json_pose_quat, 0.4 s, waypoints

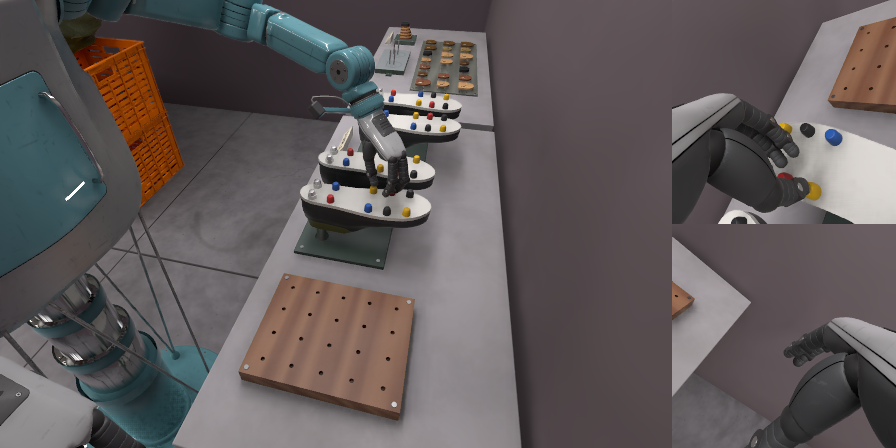R 406 -197 241, 0 0 -100, 100 0 0, 96, tips 15 -12 123, 21 106 124, 4 106 125. L 501 372 135, 1 0 -100, -89 46 -1, 22, tips 16 -28 124, 24 -66 126, 6 -66 126. Base. Camera 627 -218 586, -26 68 -68, 94 34 -1
{"right": {"position": [0.406, -0.197, 0.241], "rotation": [0.000, 0.707, 0.707, 0.001], "gripper": 0.096, "thumb": [0.015, -0.012, 0.123], "index": [0.021, 0.106, 0.124], "middle": [0.004, 0.106, 0.125]}, "left": {"position": [0.501, 0.372, 0.135], "rotation": [0.003, -0.522, 0.853, -0.003], "gripper": 0.022, "thumb": [0.016, -0.028, 0.124], "index": [0.024, -0.066, 0.126], "middle": [0.006, -0.066, 0.126]}, "base": [0.000, 0.000, 0.000]}

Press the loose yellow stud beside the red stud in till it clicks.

{"right": {"position": [0.407, -0.196, 0.240], "rotation": [0.000, 0.707, 0.707, 0.000]}, "left": {"position": [0.498, 0.374, 0.112], "rotation": [0.000, -0.522, 0.853, -0.001], "gripper": 0.023, "thumb": [0.015, -0.028, 0.125]}}
